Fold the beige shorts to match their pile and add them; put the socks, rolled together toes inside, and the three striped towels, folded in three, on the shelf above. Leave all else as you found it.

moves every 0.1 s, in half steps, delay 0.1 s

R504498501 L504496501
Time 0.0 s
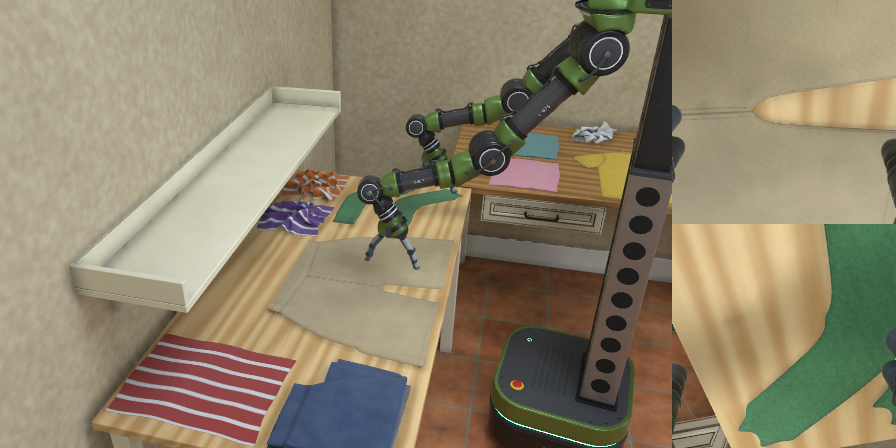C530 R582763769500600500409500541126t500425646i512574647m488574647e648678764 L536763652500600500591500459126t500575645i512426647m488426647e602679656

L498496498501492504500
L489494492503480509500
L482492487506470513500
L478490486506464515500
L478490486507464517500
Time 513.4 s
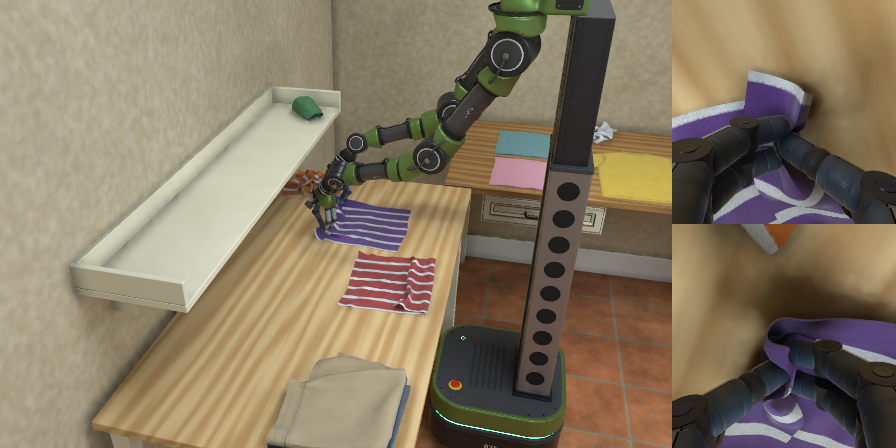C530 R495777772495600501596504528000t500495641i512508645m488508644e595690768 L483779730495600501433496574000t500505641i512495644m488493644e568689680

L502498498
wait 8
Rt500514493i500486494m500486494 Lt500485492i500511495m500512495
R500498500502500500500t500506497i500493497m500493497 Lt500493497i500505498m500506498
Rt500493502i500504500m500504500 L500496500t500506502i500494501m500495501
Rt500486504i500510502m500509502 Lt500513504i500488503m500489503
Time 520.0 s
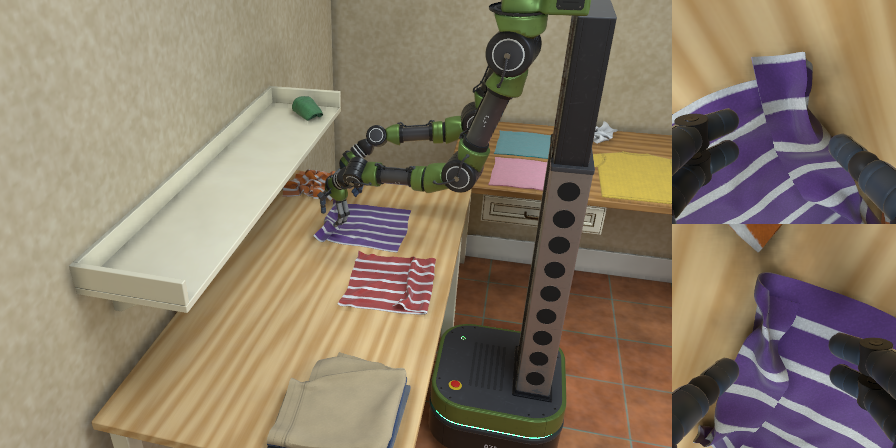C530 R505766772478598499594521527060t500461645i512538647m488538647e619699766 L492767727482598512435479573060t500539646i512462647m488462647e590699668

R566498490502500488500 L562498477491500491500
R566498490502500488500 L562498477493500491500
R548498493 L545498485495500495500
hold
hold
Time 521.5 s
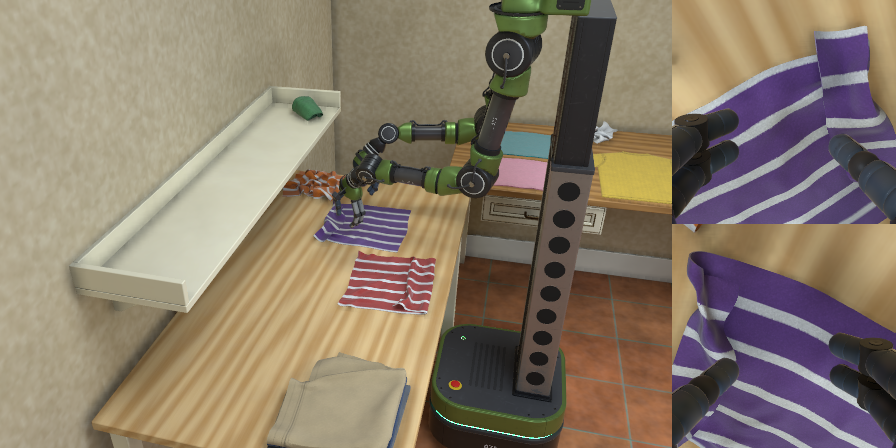C530 R518767771486599501595513527060t500461645i512538647m488538647e627701765 L504767722488599507434487574060t500539646i512462647m488462647e598701664

R552532488499514482500 L557532484491486482500
R552534488499514482500 L557532486490486484500
R542534488500510484500 L548534489492488487500
R531536493500508488500 L536534491494492489500
R523534493500506490500 L527534494495494491500
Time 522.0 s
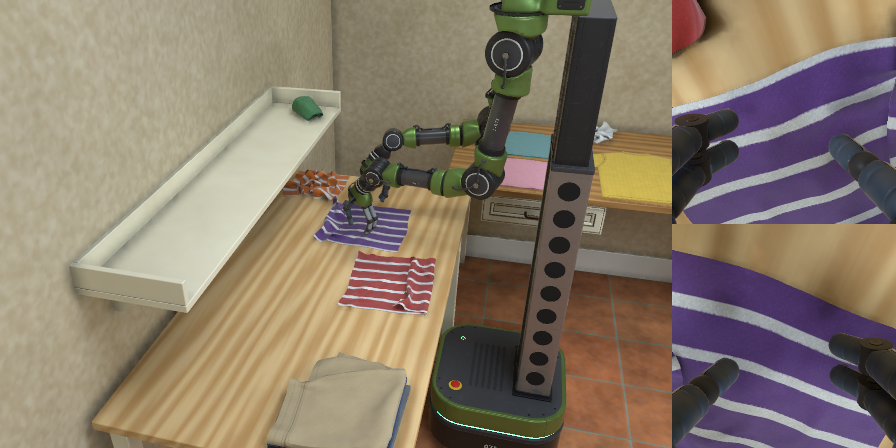C530 R527774768498600501598501519060t500461645i512538647m488538647e630702764 L515774719498600500427499568060t500539646i512462647m488462647e601702663

R521534495499506492500 L523534495497494493500
R515528496 L517530497497496495500
R508524499500502498500 L509524497498498498500
R504520499 L504520499
R502520498 L502520498
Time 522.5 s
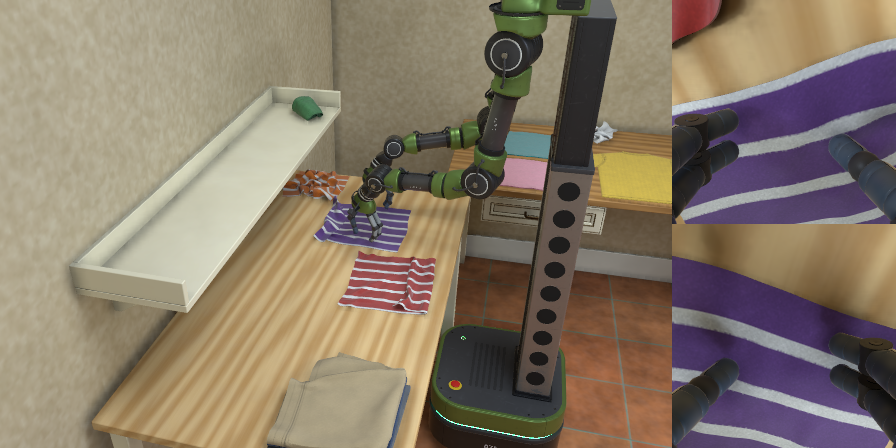C530 R531781768503600500599497516060t500461645i512538647m488538647e630702764 L518780719503600498425503566060t500539646i512462647m488462647e601702663

hold
R502506500
hold
hold
hold
L502502500
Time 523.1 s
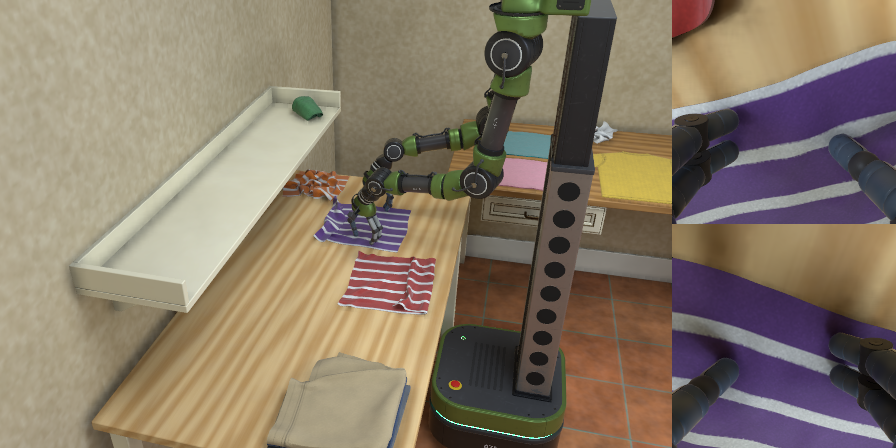C530 R531783768503600500599497516060t500461645i512538647m488538647e629702764 L519783719503600498425503566060t500539646i512462647m488462647e600702664

R502502500 L502504500
R500504500 L502506500
R500506498 L502506498
R502506498 L502508498
R502508498 L502508498
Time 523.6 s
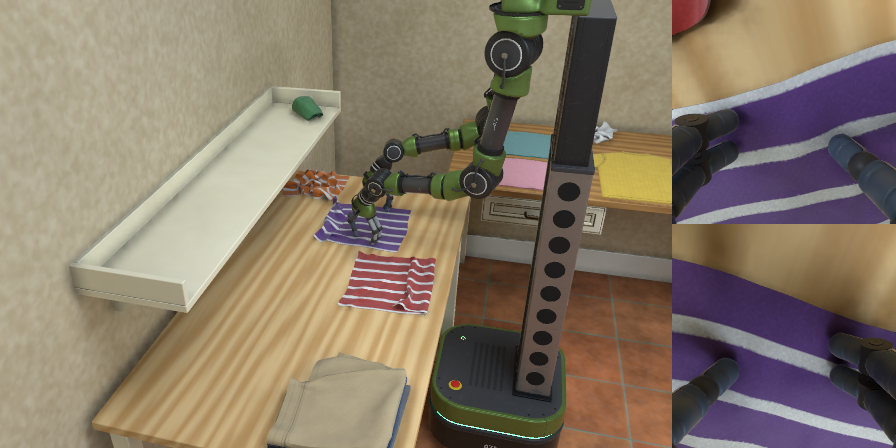C530 R531784768503600501599497516060t500461645i512538647m488538647e629701764 L518784719502600498425503566059t500538645i512462647m488462647e600701664

R502508500
Lt500502500
Rt500503500i500497500m500498500 Lt500498500i500502500m500502500
R502506498t500508499i500493499m500494499 Lt500493499i500505499m500505499
Rt500516497i500487498m500488498 L504506501t500486498i500511498m500511498
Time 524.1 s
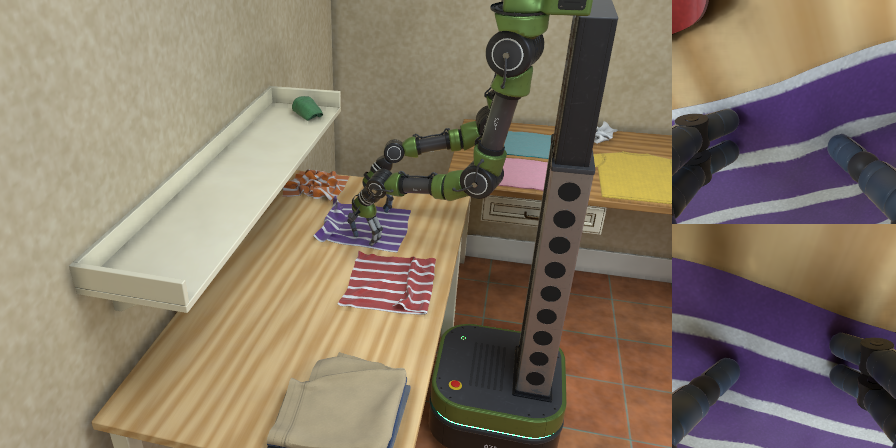C530 R530784768502600501599498516058t500462645i512538647m488537647e628701764 L518784719502600499424502566058t500538645i512463647m488463647e600701664

R505506497t500525494i500481496m500481496 Lt500477495i500517497m500517497
R505504497t500524493i500481496m500481496 L506506501t500476493i500519496m500519496
R503502496t500515497i500486498m500486498 Lt500484496
R501500496t500504501i500493500m500494500 L504502503t500495500i500507500m500507500
R501502496t500497504i500498502m500499502 L504502503t500502504i500502502m500501502
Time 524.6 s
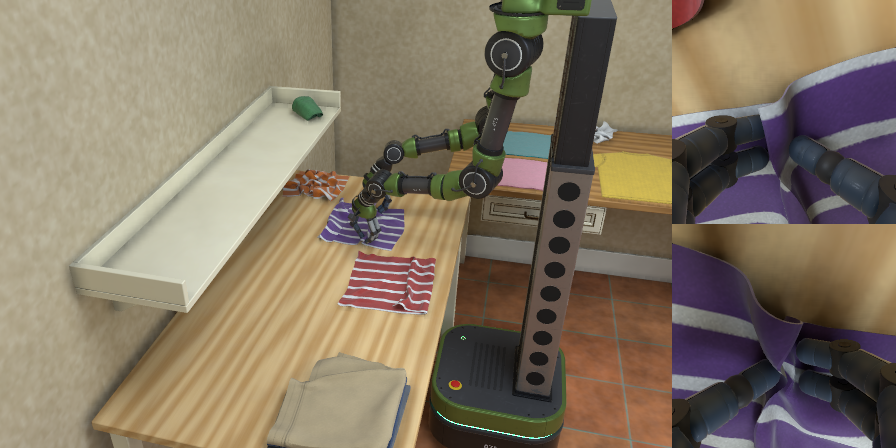C530 R531785767503600501599497516009t500489640i512515643m488515643e628701764 L519785719503600498425503566009t500511639i512484643m488485643e600701664

R501504496t500496503i500501502m500501502 Lt500504503i500499502m500499502
R501504496t500492503i500505502m500505502 L504504503t500507503i500495502m500495502
Rt500491503i500508502m500507502 Lt500510503i500493502m500493502
R501506496t500490504i500508503m500508503 L504508503t500510504i500493503m500492503
Rt500493504i500505503m500504503 L504508501t500508504i500496503m500496503
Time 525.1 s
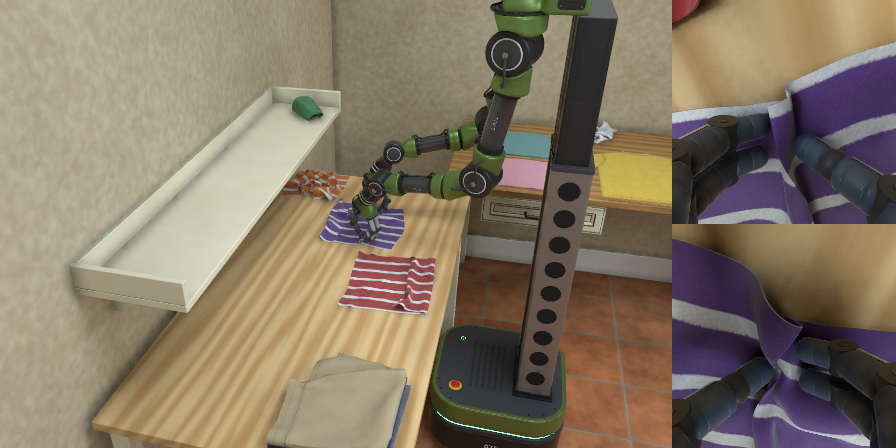C530 R530784766503600501599497516018t500483643i512518645m488519645e628701764 L519784720502600498425503566019t500517643i512481645m488481645e600701665

R503508496t500495503i500504502m500503502 L504508501t500504502i500498501m500499501
R503508496t500502500i500498500m500497500 L506508501t500496499i500504499m500505499
R503508496t500509497i500492498m500492498 Lt500488496i500510497m500510497
R503506494t500516493i500486495m500486495 L506506501t500482492i500515495m500516494
Rt500519491i500484494m500484494 L504504503t500482492i500515495m500515495
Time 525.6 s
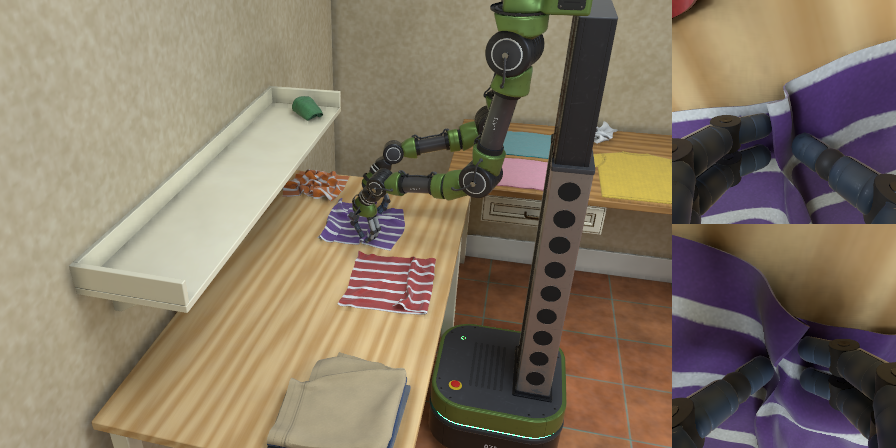C530 R530784766503600501599497516011t500487643i512515645m488515645e628701764 L519785720502600498425503566007t500511642i512486644m488487644e600701665

R503502496t500515492i500486495m500486495 Lt500487494i500512496m500512496
R503500496t500512495i500489497 L504502503
R503502496 L504504503t500488495i500510497m500512496
R501504496t500513494i500489496m500489496 Li500511496
R501506496t500514493i500488496m500488496 L504506503t500487494
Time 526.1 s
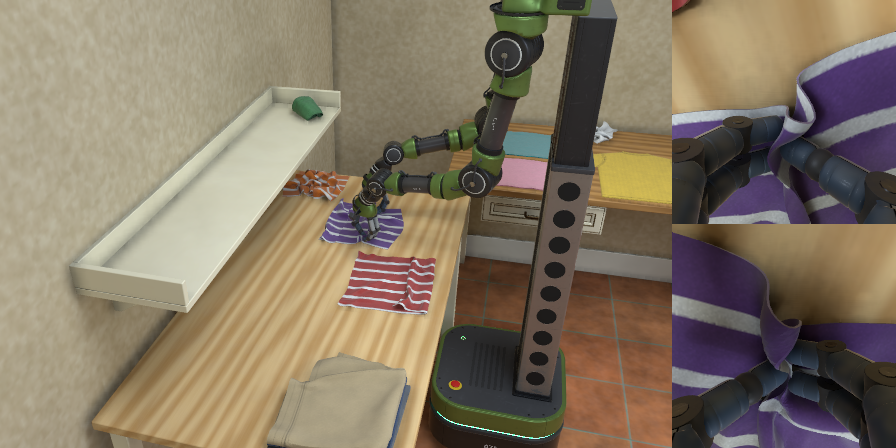C530 R530785765503600501599497516000t500494641i512509643m488509643e628701764 L519785721502600498425503566000t500506640i512492643m488491643e599701665

Lm500513495
Rm500488495 L504506503t500486493i500511496
Rt500515493i500487495m500488495
Li500512496
R502506498t500515492m500487495
Lt500486493i500512495
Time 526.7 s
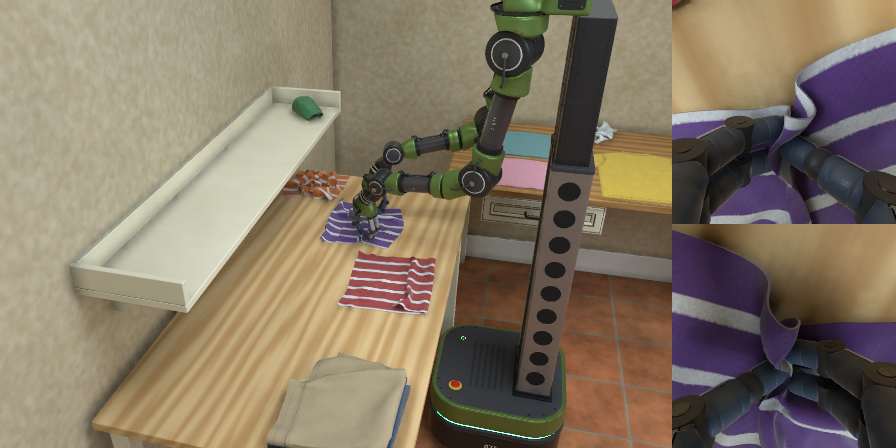C530 R530785765503600501599497516000t500494641i512509644m488509644e627701764 L519785721502600498425503565000t500506641i512493643m488492644e599701665

R502506498t500515492 Lm500513495
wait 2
R504500499500500502500 L502500498502502500500
R504494499499498504500 L500494500502502502500
R505488497 L500490500503502505500t500485492
R505484497501498504500i500486494 L500484502503502507500m500513494
R507482497501498506500m500487494 L500482500i500512495
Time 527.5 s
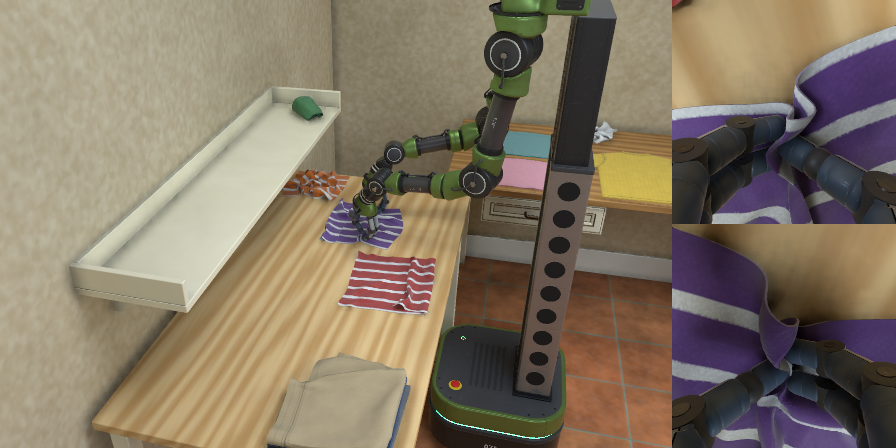C530 R530784765501600501599499517000t500494642i512509644m488508644e629702764 L519784722501600499425501566000t500505641i512493643m488492644e600702665

R506482499501496506500 L500482500503504505500
R504482499499496506500t500516491 L498482500503504505500m500514494
R502480498 L498480502503504505500
R500468498501498506500 L496466501501502506500
R496452497501498508500 L496450499501502508500
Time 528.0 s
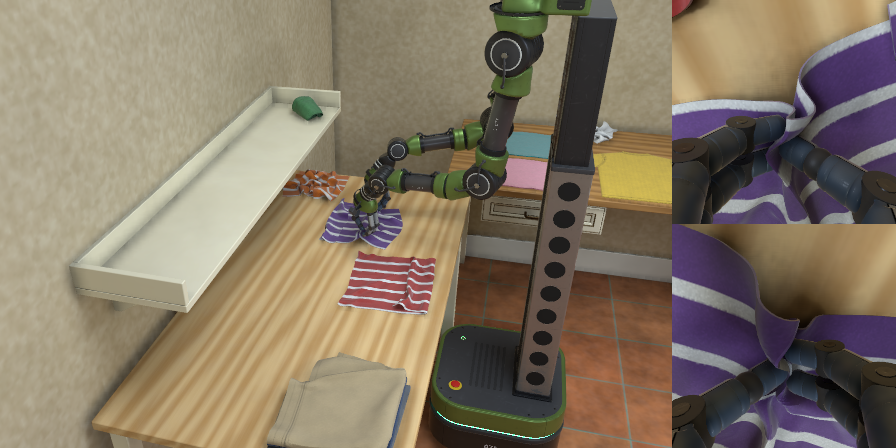C530 R531779764497600501598502519000t500494642i512509644m488508644e633702764 L518779722497600501427497568000t500505641i512493644m488492644e602702663

R495440495503498509500 L497440495503502509500
R495436495503498509500 L495436495503502509500
R495436495503498509500 L495436495503502509500
R495436495503498509500 L494436497503502509500
R492434497503498509500 L494436497503502509500
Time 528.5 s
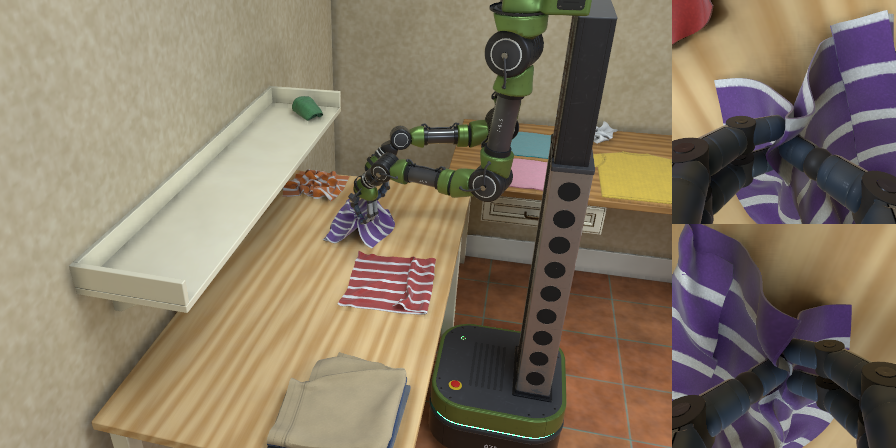C530 R529766764491600503598509520000t500494642i512509644m488508644e637702763 L517766721491600503428491569000t500505641i512493644m488492644e606702660

R494436497503498509500 L492436497503502509500
R494436497503498509500 L494436497501502508500t500485492
R495436495503498509500 L495434495501502508500
R489428494503498509500 L491428495502502510500
R485422494503498509500 L485422494502502510500
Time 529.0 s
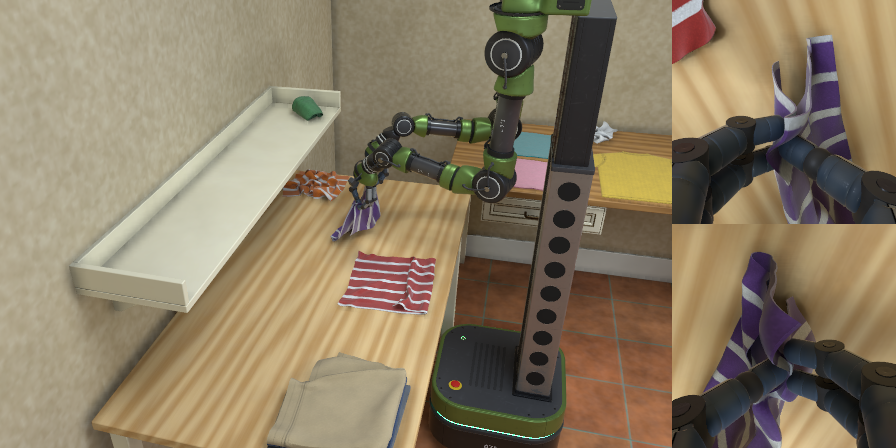C530 R527750763483598505596515522000t500494642i512509644m488508644e639702763 L515750721483598505431485570000t500505641i512493644m488492645e609702659

R481416493504498511500 L481418495502502510500
R481416493504498511500 L479416495502502510500
R481416493502498510500 L479416493502502510500
R481416493502500510500 L481416493502500510500
R481416493502500510500 L481418493502500510500
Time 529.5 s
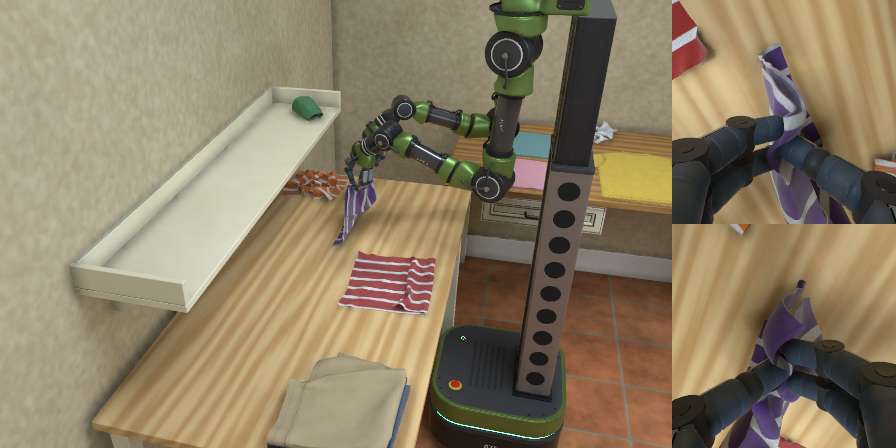C530 R522733762476597507595522524000t500494642i512508644m488508644e637702763 L510733719476597507433478571000t500505641i512493644m488492645e608702659

R481416493504500511500 L481418493502500510500
R481416493504498511500 L481416493502502510500
R479416493504498511500 L481416493502502510500
R479414493502498510500 L479414491502500510500
R477414490503500509500 L477412490503500509500
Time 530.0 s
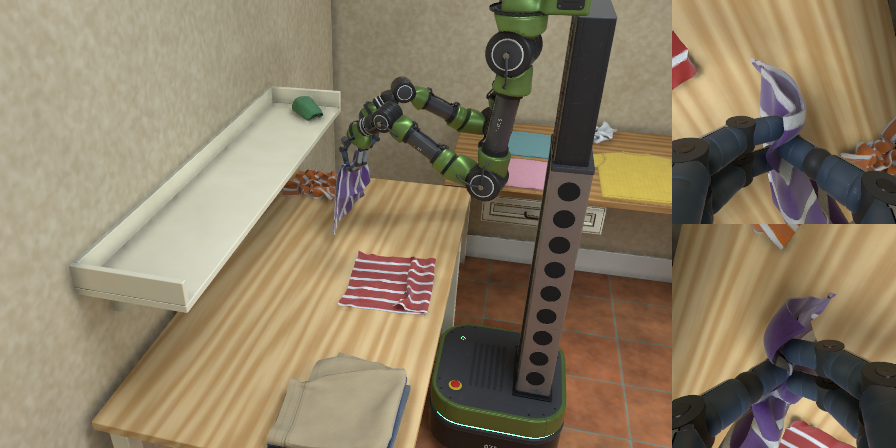C530 R517715760468594509592529526000t500494642i512508644m488508644e631702763 L505715718468594510435471571000t500505641i512493644m488492645e604702661

R475410490501500508500 L475410490503500509500
R473410490501500506500 L473410490501500508500
R473410490503500507500 L473410490501500508500
R475410490503500509500 L473410490501500508500
R475410490503500509500 L475410490503500507500
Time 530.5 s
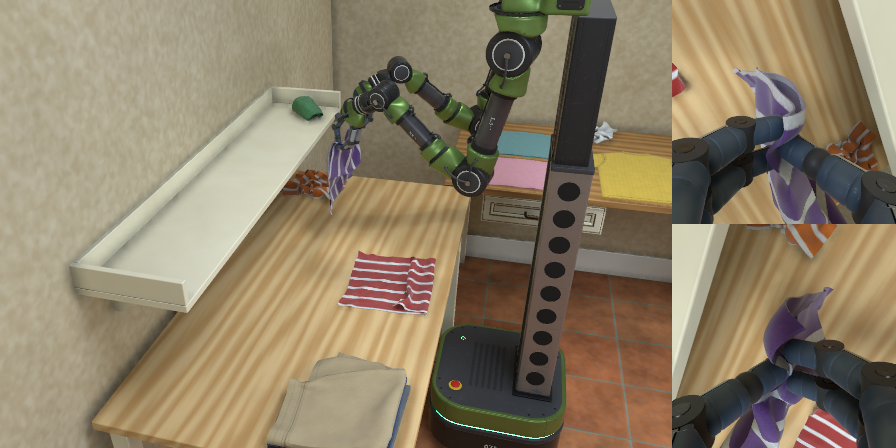C530 R510693758462592511590534526000t500494642i512508644m488508644e617699761 L498693716462592511438465570000t500505641i512493644m488492645e592700667

R475410490503500509500 L475410490503500507500
R475410490503500507500 L475410490503500507500
R475412490501500506500 L475412490501500508500i500513494
R479422493501500506500 L479420493501500506500
R481430495 L483432495501500504500
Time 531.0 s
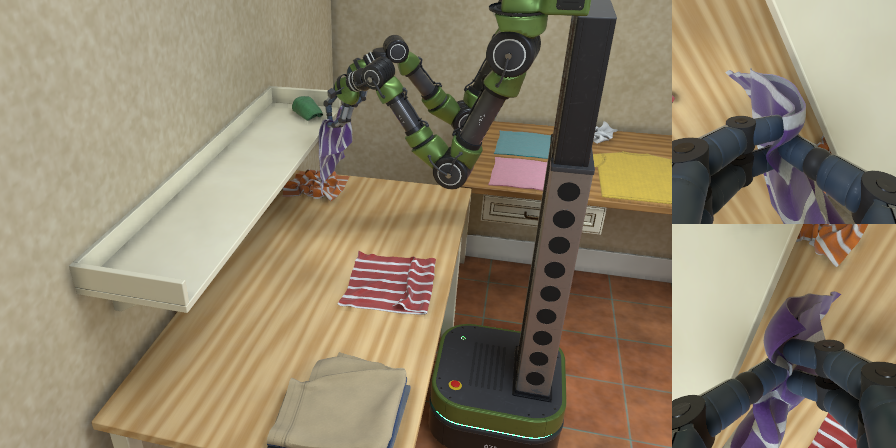C530 R504675756457590512588539527000t500494642i512508644m488508644e605695760 L492675714457589513440461570000t500505641i512493644m488492645e581697671

R484438496501500504500 L484438496501500504500
R484440496501500504500 L484440498
R486440496501500504500 L484440498501500504500
R484440498501500504500 L486440498
R484440498 L486440496501500504500
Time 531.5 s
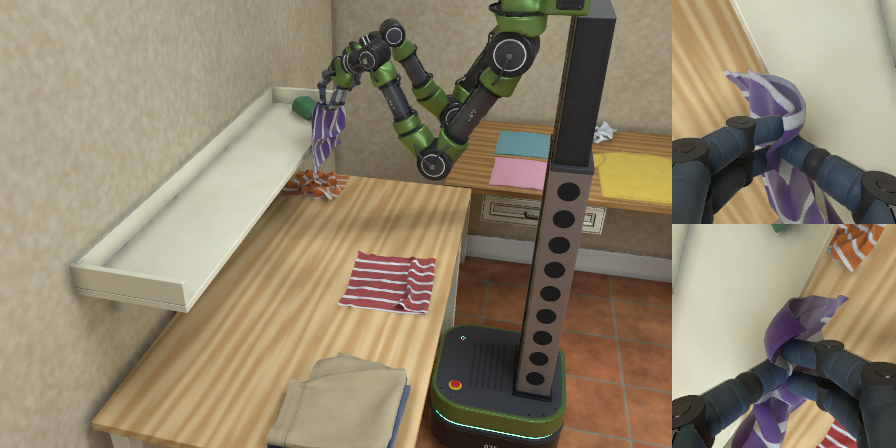C530 R500661755454588513587541527000t500494642i512508644m488508644e593689758 L488661713455588514441459569000t500505641i512493644m488492645e570691674

R484440498501500504500 L484440496
R486440496 L484440496499500504500
R486444496 L484444496
R492460497500500502500 L492460497
L498478500502500502500
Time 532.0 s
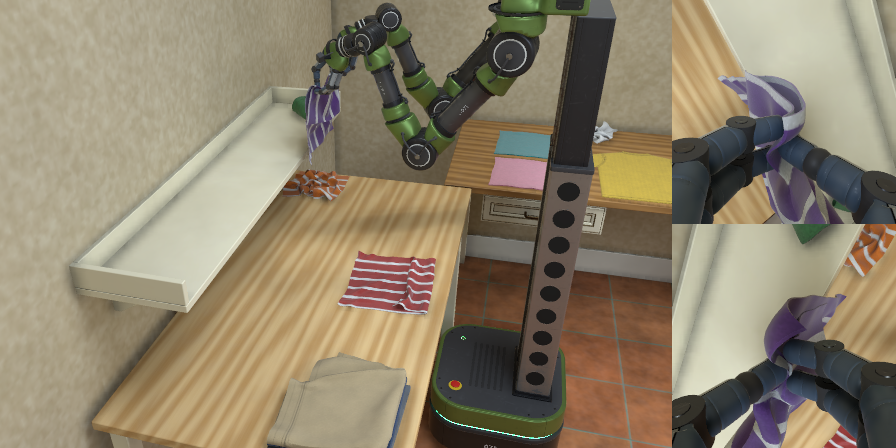C530 R496648754453587514586543527000t500493642i512508644m488508644e582681756 L484648712453587514442457569000t500505641i512493644m488492645e558683678

hold
R504498501
hold
hold
L502500500
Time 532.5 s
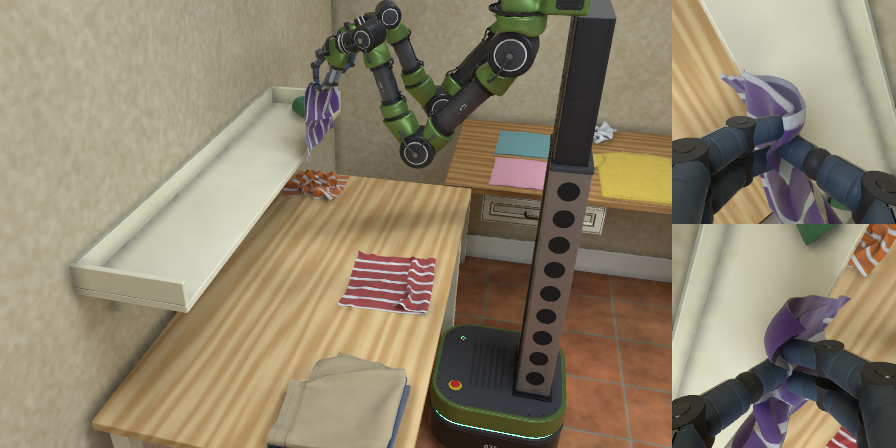C530 R496647754452587514586543527000t500493642i512508644m488508644e581680756 L484647712452587514442457569000t500505641i512493644m488492645e558683678

R502500500
R502500502 L502502500
hold
hold
hold
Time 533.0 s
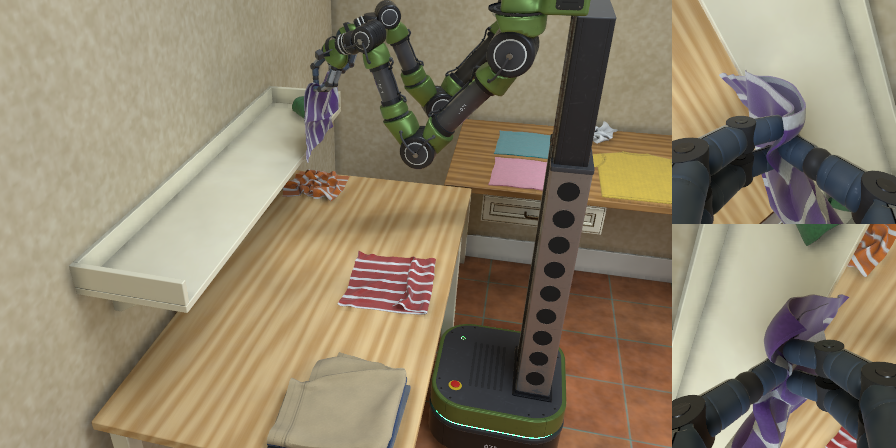C530 R495647754452587514586543527000t500493642i512508644m488508644e582680756 L483648712452587514442457569000t500505641i512493644m488492645e558683678

hold
hold
hold
hold
hold
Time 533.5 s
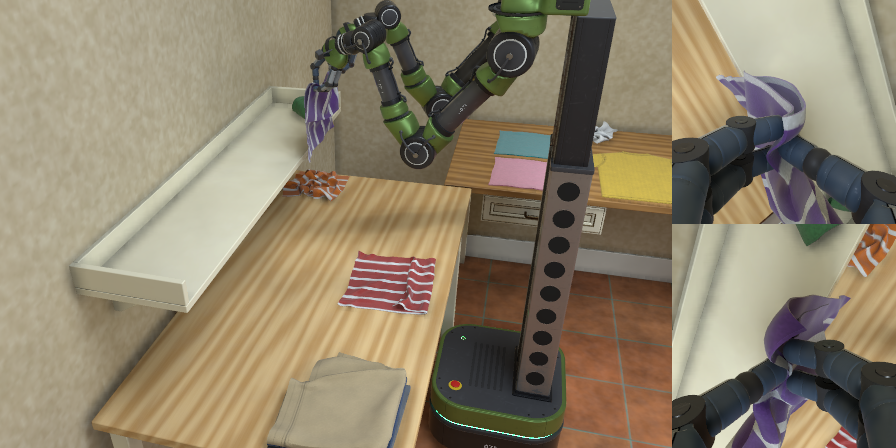C530 R495647755452587514586543527000t500493642i512508644m488508644e582680756 L483648712452587514442457569000t500505641i512493644m488492645e558683678

hold
hold
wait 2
R490494502 L489490504
R477490505 L474480508
R466486509 L464474509
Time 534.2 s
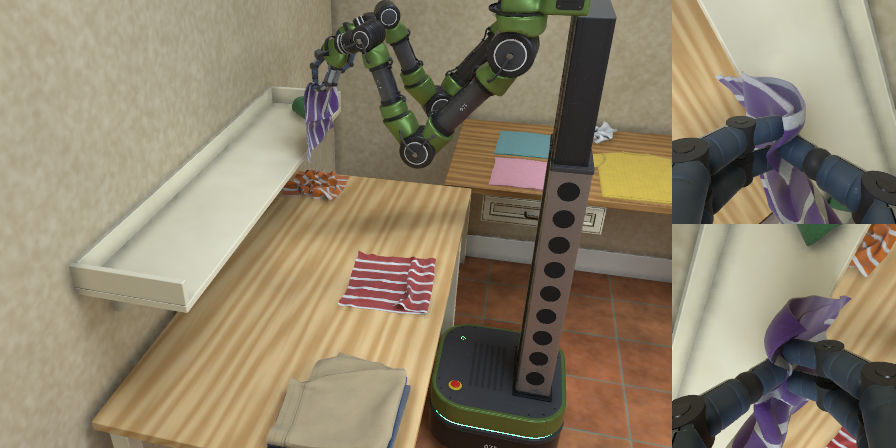C530 R494647755452587514586543527000t500493642i512508644m488508644e580679757 L482646713452587514442457569000t500505641i512493644m488492645e556682678

R464486509502500502500 L462476508498498502500
R466492509 L464486509
R469496507 L468494509
R471500508 L471500508
R471502508 L472502508502500500500
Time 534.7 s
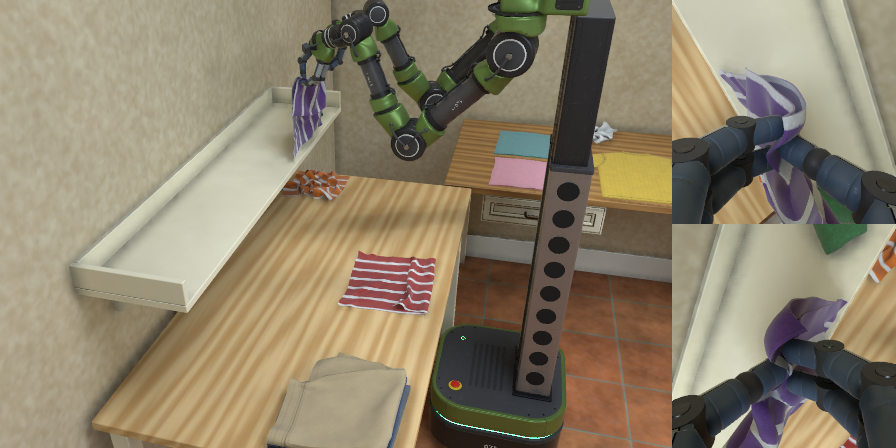C530 R485646757452587514586543527000t500493642i512508644m488508644e576676757 L473644715452587513442457569000t500505641i512493644m488492645e551677680

R471504508 L471504508
R471504508 L471506508
R474508508 L473508506
R479514507 L479512507
R483516507 L483514505
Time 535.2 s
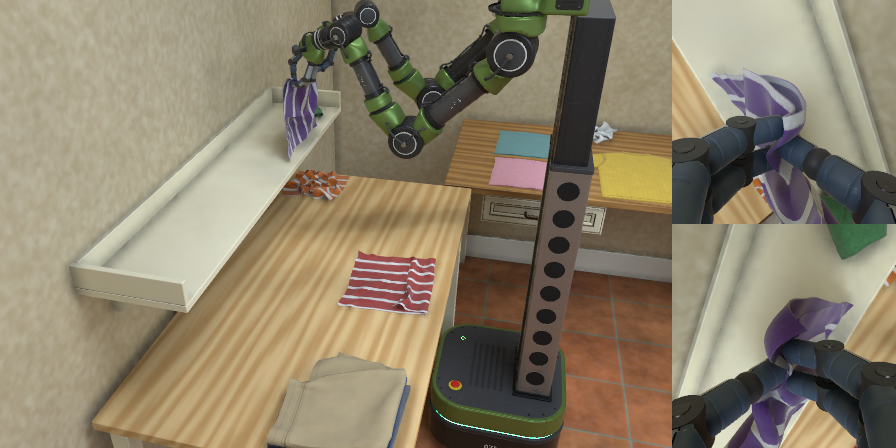C530 R478647758452587514586543527000t500493642i512508644m488508644e575674759 L466646716452587514441457569000t500505641i512493644m488492645e550676680

R485516506 L485516506
R485514506 L485516506
R483516505 L483516505
R483516505 L483516505
R483516505 L483516505
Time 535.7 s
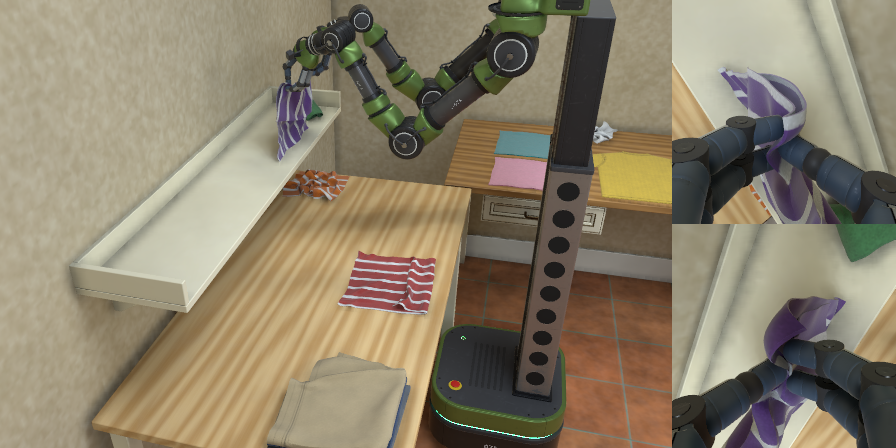C530 R474651759452586514586543527000t500493642i512508644m488508644e575674759 L462649717452587514442457569000t500505641i512493644m488492645e550676679

R481520507 L481520507
R478522509 L479522507
R478524509 L478524509
R476524509 L476524509
R476526509 L476526509
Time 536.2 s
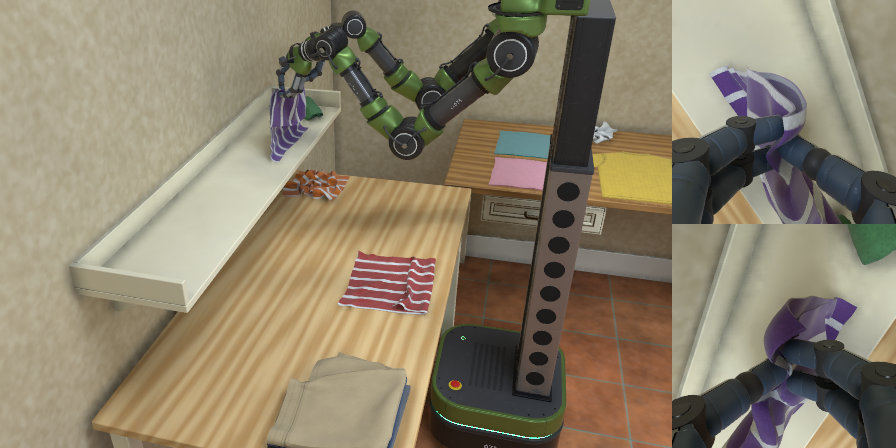C530 R469656761452586514586543527000t500493642i512508644m488508644e575674760 L457654719452587514441457569000t500505641i512493644m488492645e550676679

R476526509 L477526507
R477526507 L477526507
R477526507 L477526507
R477526507 L476524509
R476524509 L476524509
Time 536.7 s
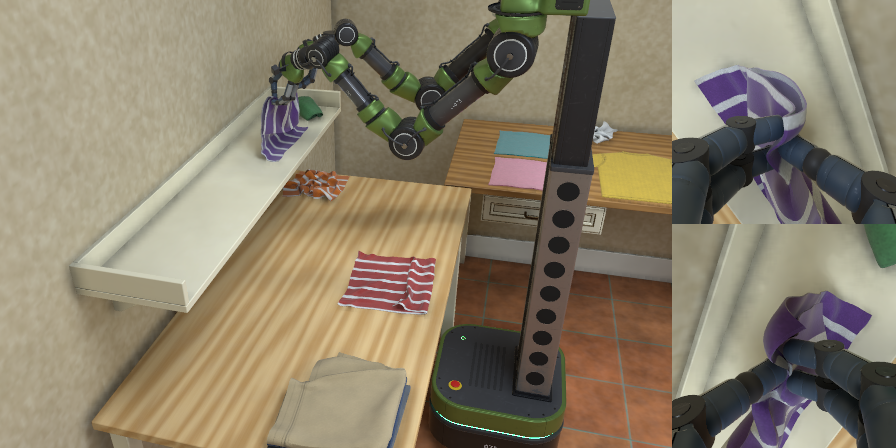C530 R462663763452587514586543527000t500493642i512508644m488508644e574674761 L450661721452587514441457569000t500505641i512493644m488492645e550676679

R478524509 L478524509
R476524509 L476526509
R476526509 L476526509
R476526509 L476524509
R477526507 L477524507
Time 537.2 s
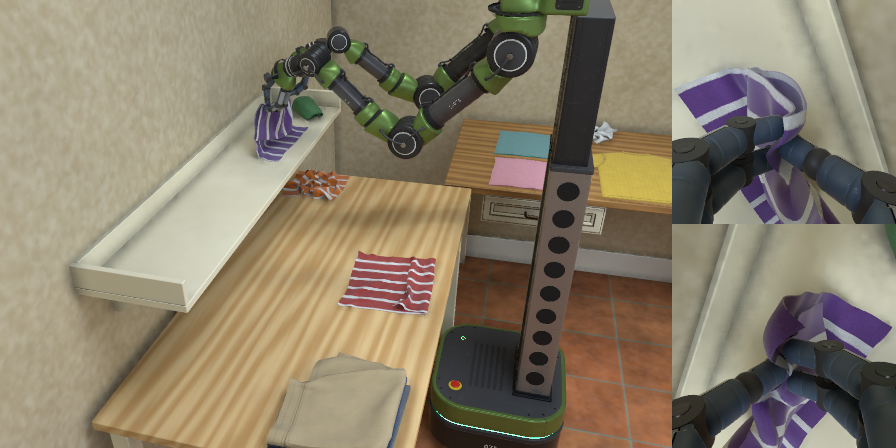C530 R457669764452587514586543527000t500493642i512508644m488508644e573673762 L445667722452587514441457569000t500505641i512493644m488492645e549676679

R479526507 L477524507
R476524509 L477526507
R478524509 L479524507
R487516506 L487516506
hold
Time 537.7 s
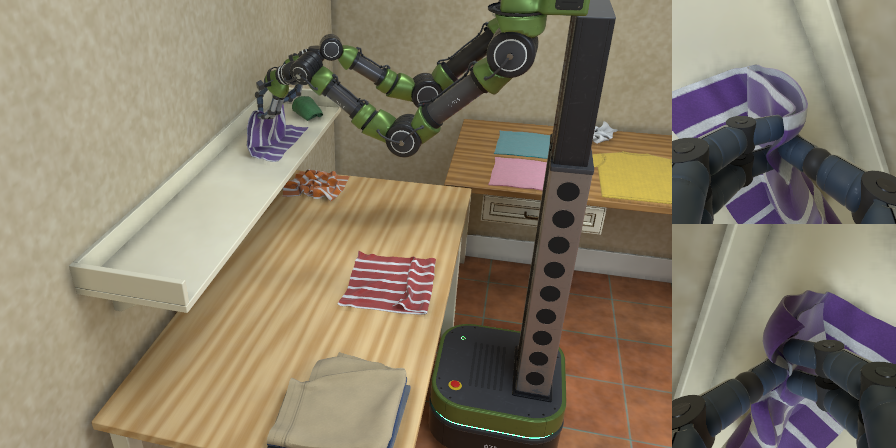C530 R451675766452587514586543527000t500493642i512508644m488508644e572671763 L438673724452587514441457569000t500505641i512493644m488492645e548674679

hold
hold
hold
hold
R502498498
R502496498 L504496501
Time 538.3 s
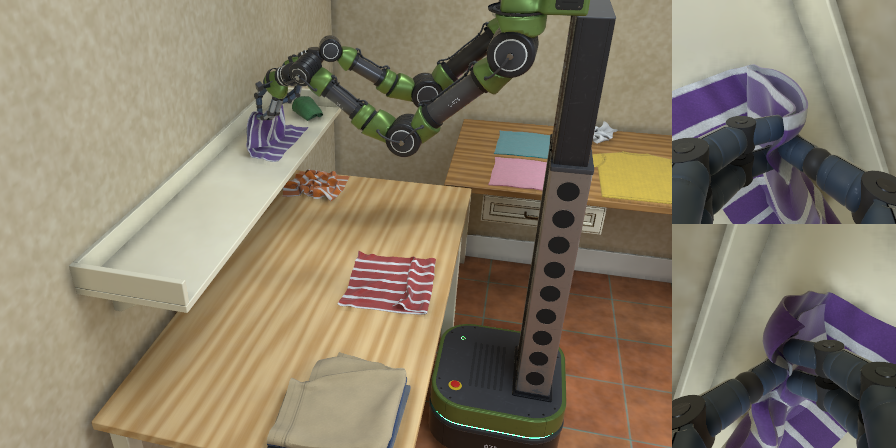C530 R451675766452586514586543527000t500493642i512508644m488508644e572671763 L438673724452587514442457569000t500505641i512493644m488492645e548674679

L504496501
hold
hold
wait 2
R495498503 L496498501
R489496506 L490498502
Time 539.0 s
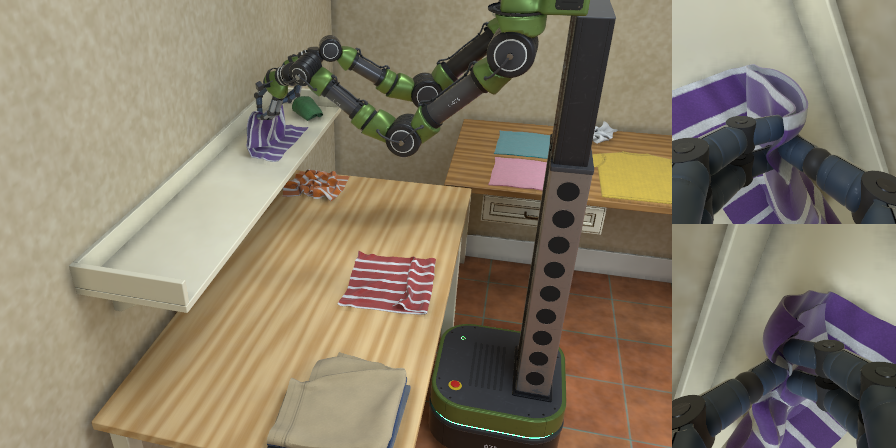C530 R451675766452586514586543528000t500493642i512508644m488508644e571671763 L438673724452587514442457569000t500505641i512493644m488492645e548674679

R483496507498500500500 L483496503
R483496507 L481496505
R483498505 L481496505
R483496505 L483496505
R483498505 L485498506
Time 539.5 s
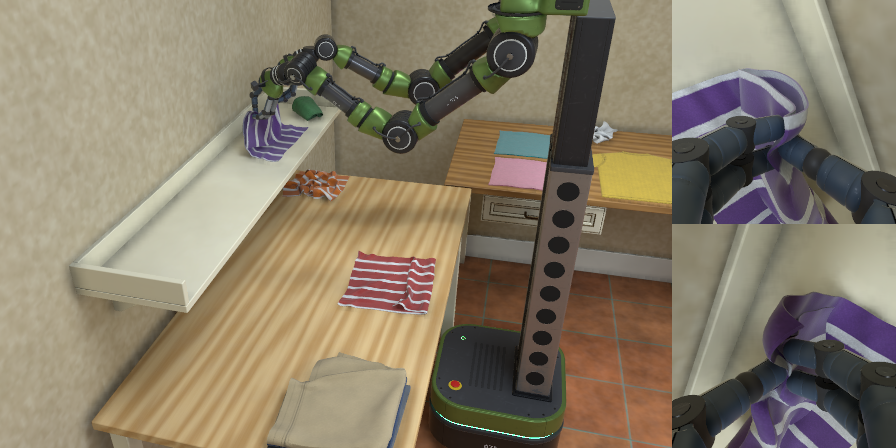C530 R447675767452587514586543527000t500493642i512508644m488508644e569668764 L434673725452587514442457569000t500505641i512493644m488492645e545671680

R485498506 L485498506
R485500506 L485500506
R485502508 L483502505
R483502507 L483502505
R485500506 L485502506
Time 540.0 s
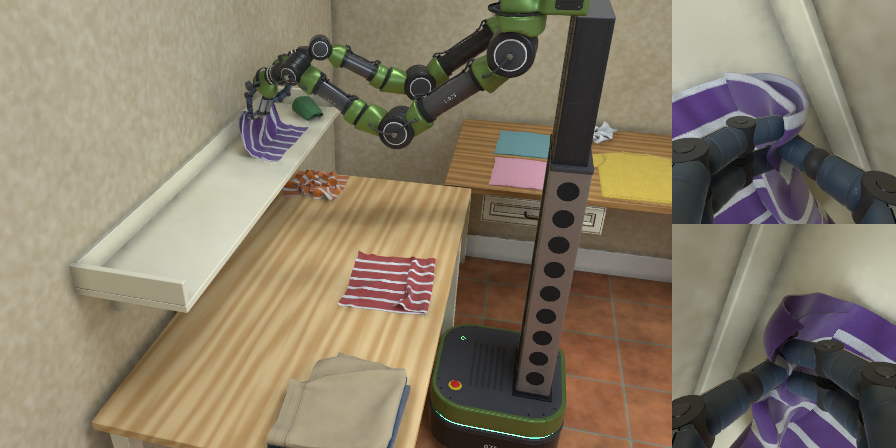C530 R442675769452587513586543527000t500494642i512508644m488508644e565664765 L430674726452587514441457569000t500505641i512493644m488492645e542668681

R491500505 L491500505
R498500502 L498498502
hold
hold
hold
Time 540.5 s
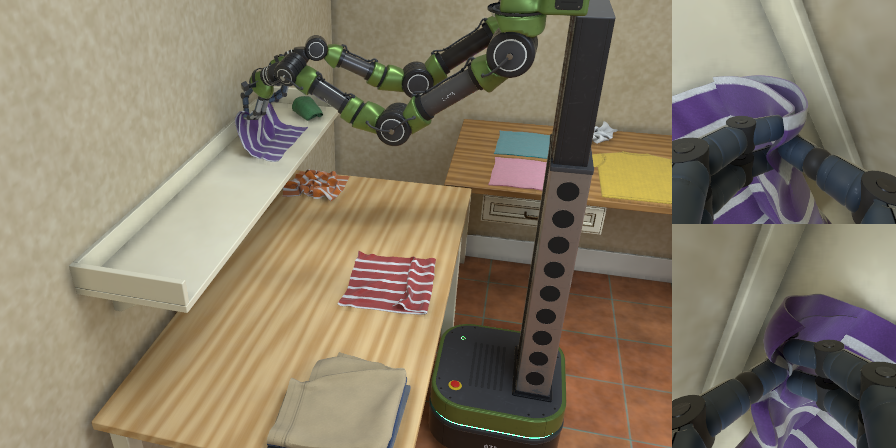C530 R440675769452587514586543527000t500494642i512508644m488508644e564662765 L428674727452587514442457569000t500505641i512493644m488492645e541666681

R496498501 L496500501
R489498504 L487502504
R483498505 L483502507498502500500
R483498505 L483504507
R491504503 L493508505
R502508500 L502510500
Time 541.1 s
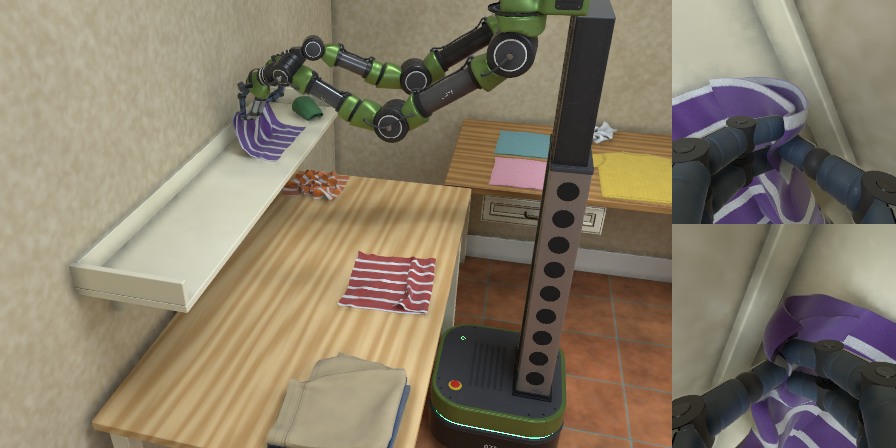C530 R436676770452587513586543527000t500494642i512508644m488508644e562659765 L424675728452587513442457569000t500505641i512493644m488492645e539663682

R510512500 L510512498
R512512498 L512512498
R517508497 L517508497502500502500
R521504495 L521504495
R523502493502500500500 L523502493
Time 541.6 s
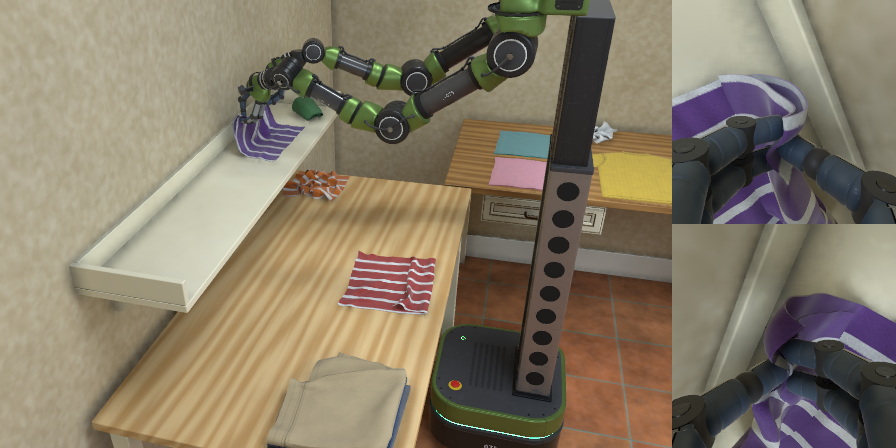C530 R438678770452587513586544527000t500494642i512508644m488508644e564662765 L426678728452586514442457569000t500505641i512493644m488492645e541667681

R525498494502500502500 L523498493
R525498494 L525498494
R525498494 L525498494500500502500
R525498494 L525496494
R525500494 L525500494
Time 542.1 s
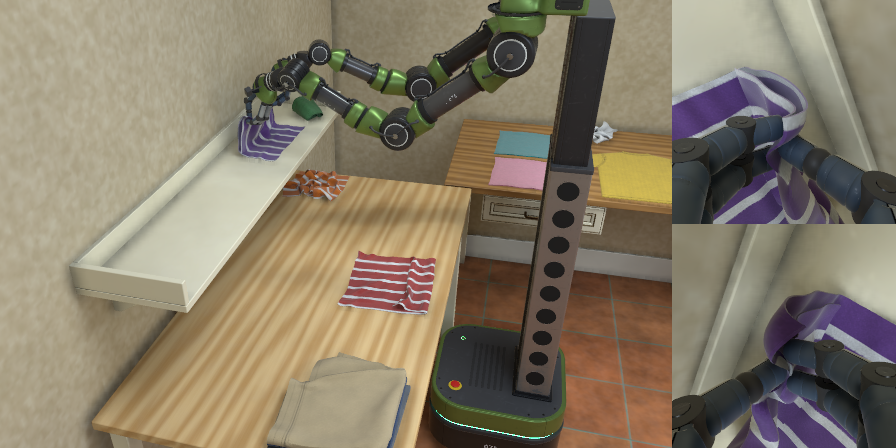C530 R443678768451586514585544528000t500493642i512508644m488508644e568667764 L431678726451586514443456569000t500505641i512493644m488492645e545671680

R525502494502500502500 L525502494500500502500
R523506493501500504500 L523506495502500502500
R523508493501500504500 L523508495501500504500
R521508495501500504500 L521508495501500504500
R521510495501500504500 L523510493501500504500
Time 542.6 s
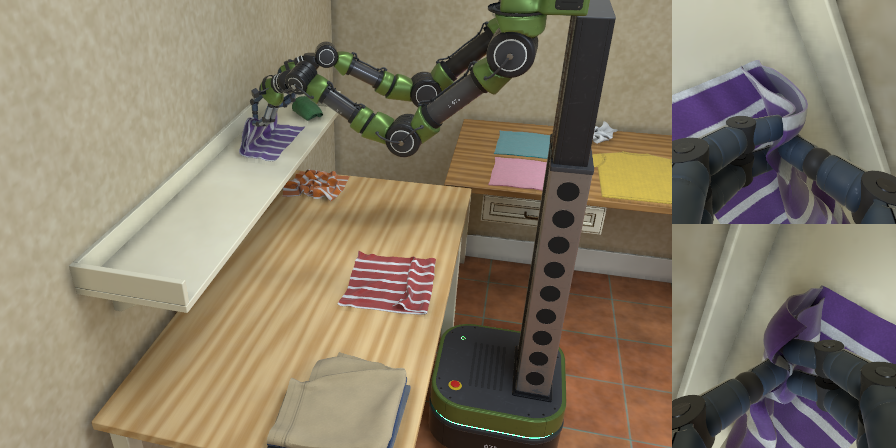C530 R447679767449585515585545528000t500494642i512508644m488508644e572671763 L435679725450585515443455569000t500505641i512493644m488492645e548675679

R521510495501500504500 L521510495501500504500
R521510495501500504500 L521510495501500504500
R521510495501500504500 L521510495501500504500
R521512495501500504500 L521512495501500504500
R521516495501500504500 L521514495501500504500
